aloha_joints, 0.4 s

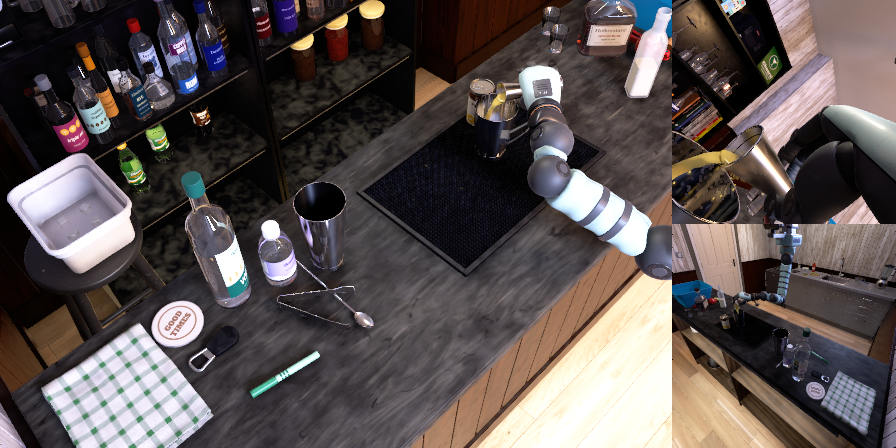R joints -22 22 102 74 -17 -44, 581 -75 184, 43 -61 -67, 58 -38 72, 22, tips 14 26 124, 22 63 126, 5 62 125, -12 56 121, -30 57 109. Torso joints 512. Base. Camera 1 905 1088, 51 -38 -77, -67 -74 -8
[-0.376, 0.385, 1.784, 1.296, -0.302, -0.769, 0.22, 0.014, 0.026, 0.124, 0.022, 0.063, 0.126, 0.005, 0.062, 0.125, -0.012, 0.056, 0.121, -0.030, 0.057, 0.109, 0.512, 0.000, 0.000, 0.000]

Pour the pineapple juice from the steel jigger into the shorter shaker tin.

[-0.414, 0.424, 1.702, 1.292, -0.194, -1.014, 0.07, 0.017, 0.044, 0.119, 0.021, 0.052, 0.122, 0.005, 0.057, 0.123, -0.012, 0.055, 0.121, -0.030, 0.057, 0.109, 0.512, 0.000, 0.000, 0.000]
